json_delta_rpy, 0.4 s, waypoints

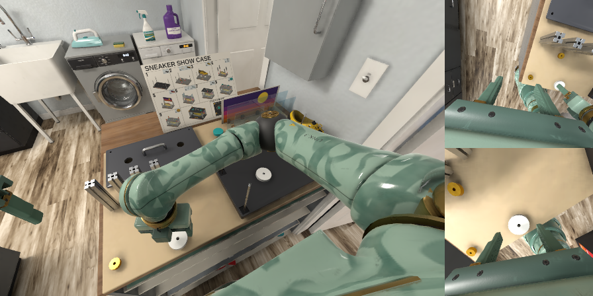R 309 18 931, -1 0 -100, -39 -92 0, 72. L 381 260 1100, 0 -1 -100, 0 -100 1, 66. Base. Head -26 47. Camera 125 -34 1413, 61 -30 -73, -43 -90 0

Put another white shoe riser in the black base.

{"right": {"position": {"x": -2.0, "y": 0.8, "z": -47.9}, "rotation": {"roll": 0.4, "pitch": 0.0, "yaw": -0.1}}, "left": {"position": {"x": -0.1, "y": -0.1, "z": -0.1}}, "base": {"forward": 0.0, "left": 0.1, "turn_left": 0.0}, "head": {"pan": 0.1, "tilt": 0.0}}
